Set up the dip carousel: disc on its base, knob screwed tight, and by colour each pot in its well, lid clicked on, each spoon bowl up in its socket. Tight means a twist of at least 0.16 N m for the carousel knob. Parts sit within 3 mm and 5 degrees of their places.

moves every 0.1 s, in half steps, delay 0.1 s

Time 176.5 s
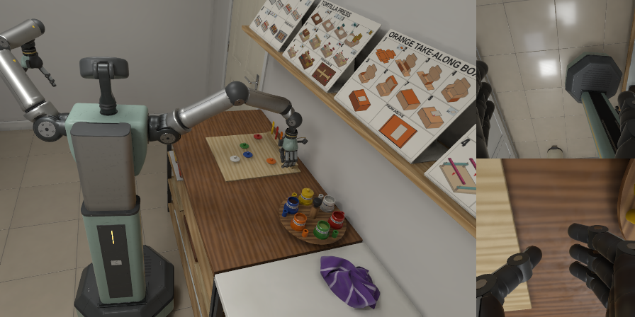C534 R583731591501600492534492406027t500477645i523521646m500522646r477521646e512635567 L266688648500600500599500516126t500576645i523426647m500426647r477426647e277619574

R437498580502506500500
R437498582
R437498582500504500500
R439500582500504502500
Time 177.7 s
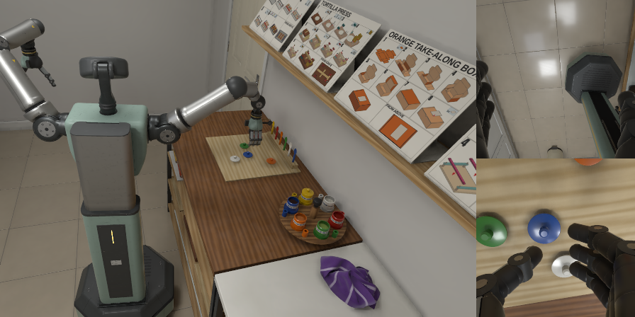C534 R546741643501600493525493403027t500477645i523521646m500522646r477521646e513639584 L266688648501600500599499516126t500576645i523426647m500426647r477426647e277619574

R496522500
hold
hold
hold
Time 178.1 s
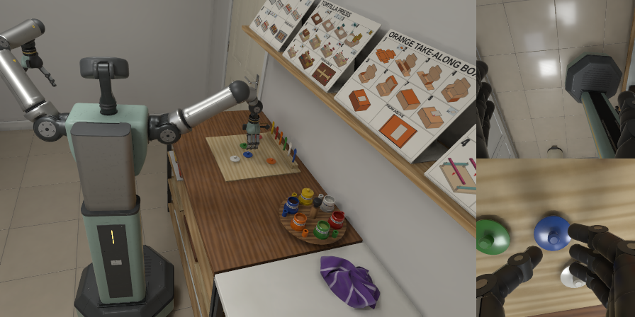C534 R545747644501600493524493403027t500477645i523521646m500522646r477521646e516642586 L266687648500600500599500516126t500576645i523426647m500426647r477426647e277619574

R496512498
R492526497t500502500i500499500m500499500r500499500
R492538497t500505500i500496500m500496500r500496500
R496542496
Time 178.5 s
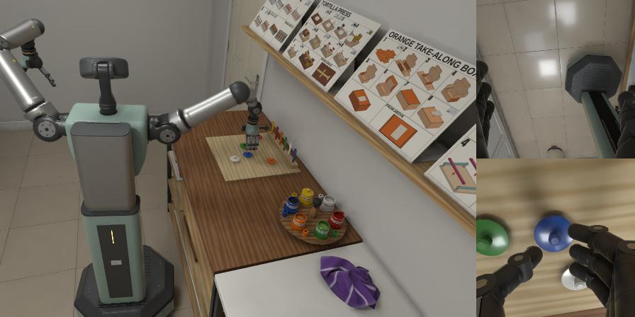C534 R544750644501600493525493403026t500477645i523521646m500522646r477521646e516644586 L266688648501600500599499516126t500576645i523426647m500426647r477426647e277619574

R498536496t500505500i500496500m500496500r500496500
R500522498500500500500t500505500i500496500m500496500r500496500
Rt500505500i500496500m500496500r500496500
R498500496t500505500i500496500m500496500r500496500
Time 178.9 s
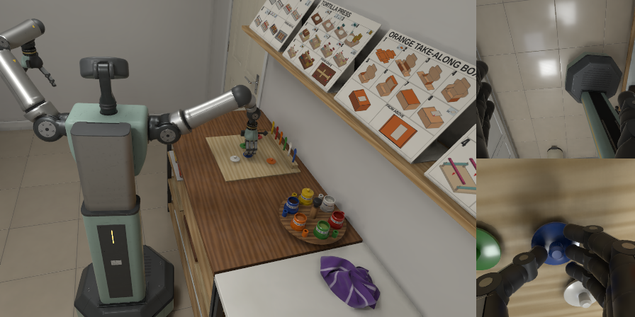C534 R544758644501600493525493403016t500483645i523516646m500517646r477516646e518648587 L266688648500600500599500516126t500576645i523426647m500426647r477426647e277619574

R498500496t500505500i500496500m500501500r500495500
Rt500500499i500496500m500501500r500495500
Rt500499499i500496500r500495500
Ri500496500r500495500
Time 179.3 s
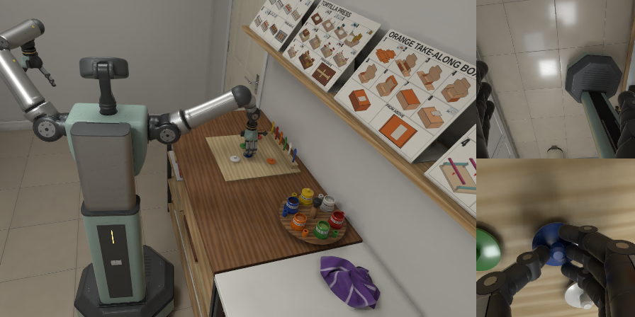C534 R543758644501600493525493403015t500486645i523512646m500518647r477511646e519648587 L266688648501600500599499516126t500576645i523426647m500426647r477426647e277619574

Ri500496500r500495500
Ri500496500r500496500
Rt500499500i500498500r500499500
Rt500503499i500500499m500497499r500499499
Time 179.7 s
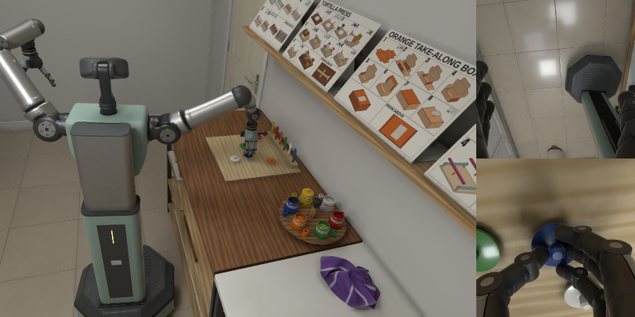C534 R543758644501600493524493403016t500484644i523507646m500518647r477506647e519648587 L266688648501600500599499516126t500576645i523426647m500426647r477426647e277619574

Rt500506498i500499499m500495499r500498499
Rt500509497i500498498m500494498r500497498
R500494496i500498499
R500478496i500498500m500494498r500498499
R501456492m500493498
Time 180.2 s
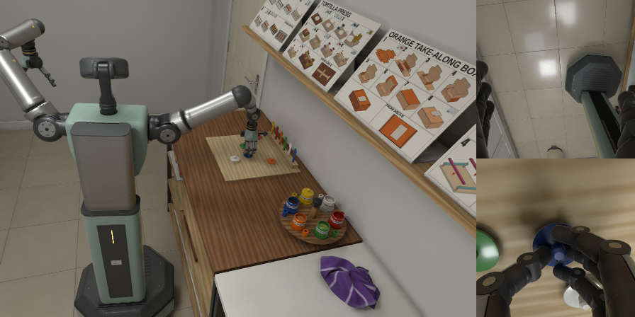C534 R544758644501600493524493403013t500487644i523505645m500518647r477503645e519648587 L266688648500600500599499516126t500576645i523426647m500426647r477426647e277619574

R510436473i500499500m500492498r500499500
R519426450r500499500
R529434425
R538454408i500499500
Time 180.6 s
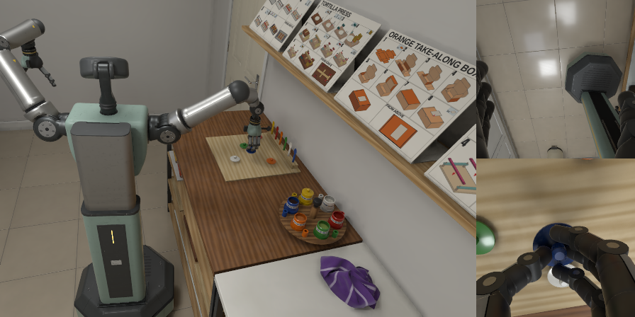C534 R547744637501600493525493403012t500488644i523504645m500518647r477501645e515640581 L266688648501600500599499516126t500576645i523426647m500426647r477426647e277619574

R541472402
R543482400
R543488398
R543490400
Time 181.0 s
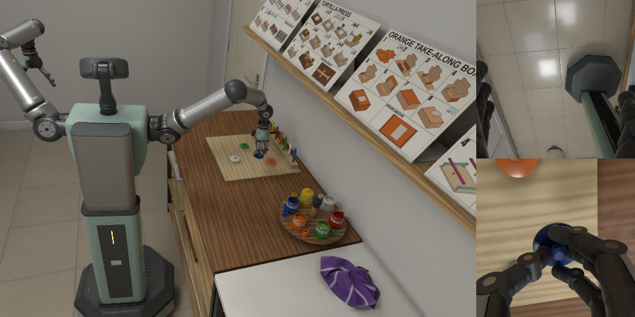C534 R556739615501600494524494403012t500488644i523503645m500518647r477501645e512634567 L266688648501600500599499516126t500576645i523426647m500426647r477426647e277619574

R543490398
R543488398
R541490398498500498500
R541490398
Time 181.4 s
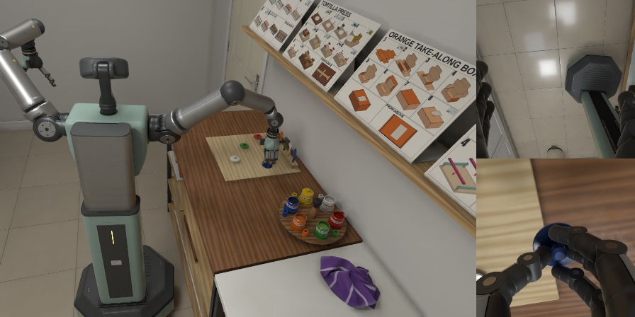C534 R565737593501600493524494403012t500488644i523503645m500518647r477501645e508631558 L266688648501600500599499516126t500576645i523426647m500426647r477426647e277619574

R543490400
R543490400m500491497
R543490398e502508476
R541490398
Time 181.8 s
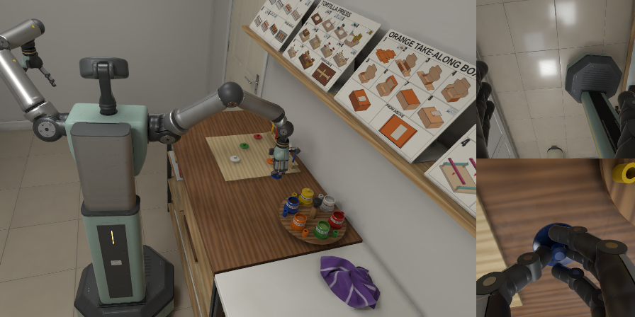C534 R575736571501600493524493403012t500488644i523503645m500518647r477501645e507631552 L266688648501600500599499516126t500576645i523426647m500426647r477426647e277619574

R543492398
R543490398
R539490402
R536492408
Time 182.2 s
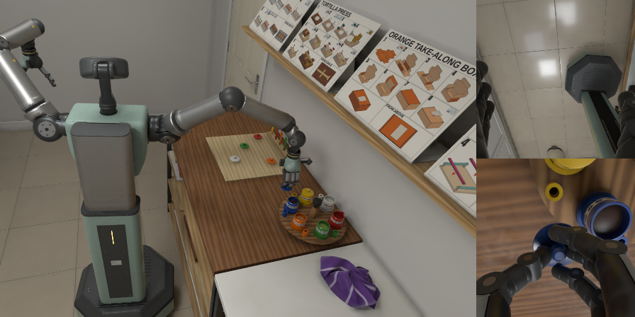C534 R584734549501600493524493403012t500488644i523503645m500518647r477501645e508634548 L266688648501600500599499516126t500576645i523426647m500426647r477426647e277619574

R529492425
R521494448
R510496473
hold
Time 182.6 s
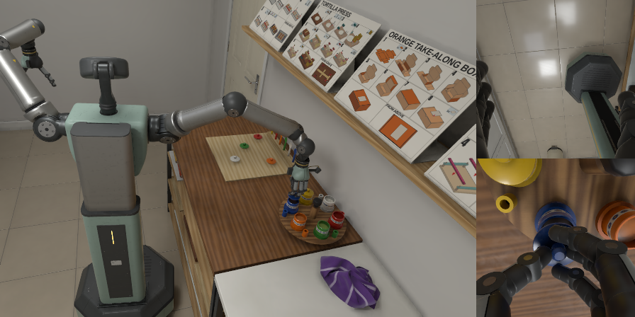C534 R590733535501600493524493403012t500488644i523503645m500518647r477501645e511638547 L266688648501600500599499516126t500576645i523426647m500426647r477426647e277619574

hold
hold
hold
R498512498
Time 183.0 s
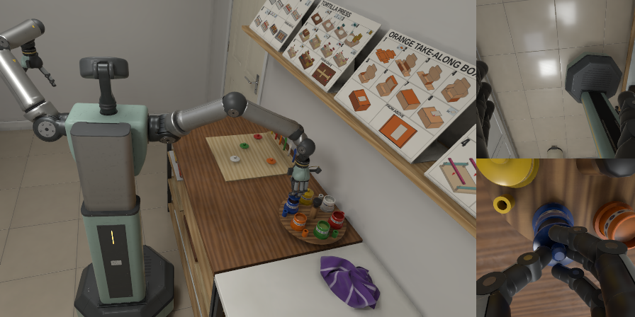C534 R590733535501600493524493403012t500488644i523503645m500518647r477501645e511638547 L266688648501600500599499516126t500576645i523426647m500426647r477426647e277619574

R498524500498500500500
R500524500
R498518500
R498514498
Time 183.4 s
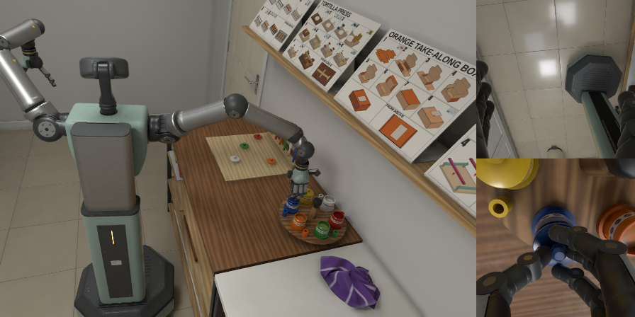C534 R591738536501600492524492403012t500488644i523503645m500518647r477501645e513640547 L266688648500600500599500516126t500576645i523426647m500426647r477426647e277619574

R498512496
R498510496t500505499m500490497
R498512496
R498514496
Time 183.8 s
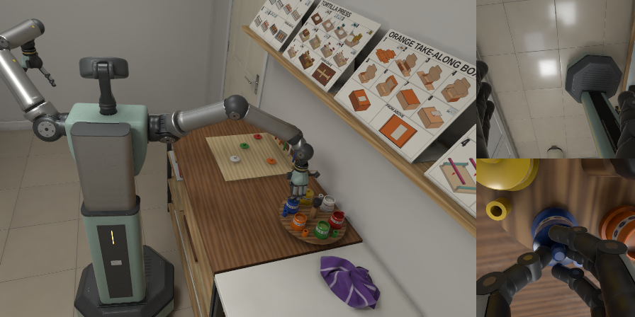C534 R591740536501600492524492403012t500488643i523503645m500517647r477501645e513641547 L266688648501600500599499516126t500576645i523426647m500426647r477426647e277619574

R498518496
hold
Rt500506498m500493498
R498510498
R498502498
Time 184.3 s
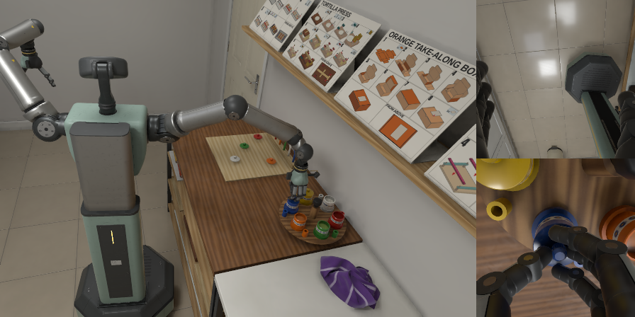C534 R590740536502600492524492403012t500488643i523503645m500518647r477501645e513642546 L265688648501600500599499516126t500576645i523426647m500426647r477426647e277619574

R498496496
R498490496
hold
R498492498
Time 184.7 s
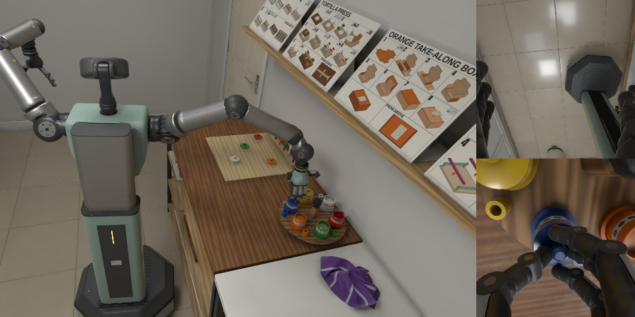C534 R590739536501600492524492403012t500488644i523503645m500518647r477501645e513641547 L266687648500600500599500516126t500576645i523426647m500426647r477426647e277619574

hold
hold
hold
hold
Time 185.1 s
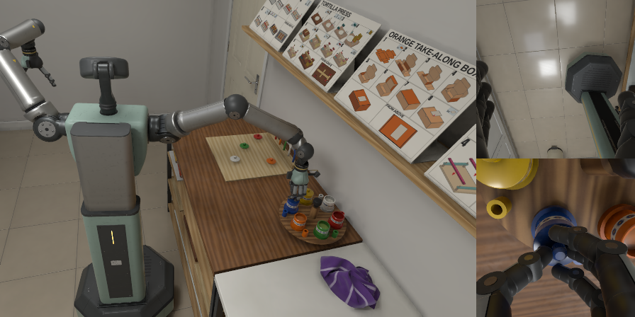C534 R590739536501600492524492403012t500488644i523503645m500518647r477501645e513641547 L266688648500600500599500516126t500576645i523426647m500426647r477426647e277619574

R498500498
R498502498t500505498m500494498r500499500
R498502498t500502499m500498499
R498500498t500499500m500501500r500501500
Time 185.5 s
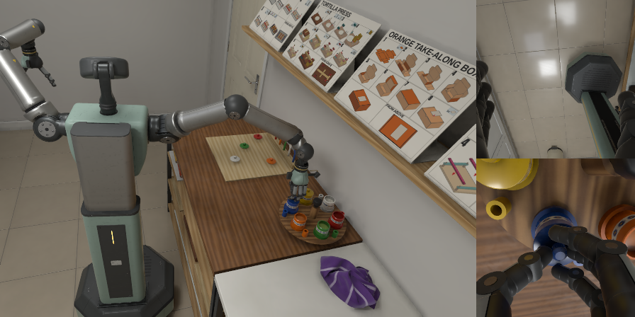C534 R590739536501600492524492403013t500488644i523503645m500518647r477501645e513641547 L266688648500600500599500516126t500576645i523426647m500426647r477426647e277619574

Ri500501500e501506492
Rt500499500i500502500m500501500r500502500
R498496496t500499500m500501500r500502500
R498490496t500497500i500504500m500503500r500504500
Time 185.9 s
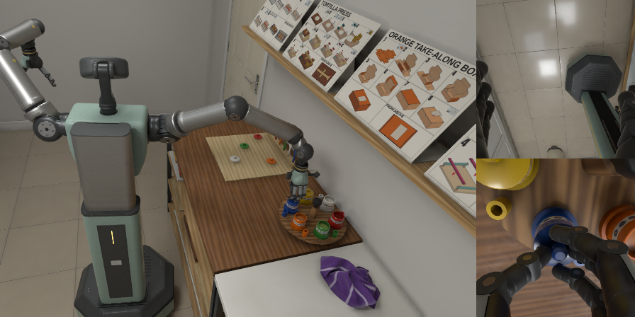C534 R590740536501600492524492403016t500487644i523504645m500520647r477502644e513642546 L266688648500600500599500516126t500576645i523426647m500426647r477426647e277619574

R498474498t500492500i500510501m500506500r500510501
R498460498500502500500t500488500i500516501m500508499r500517501
R499460488502510500500t500491500i500514501m500505499r500516501
R500470478502520500500t500499501i500506501m500498500r500507502
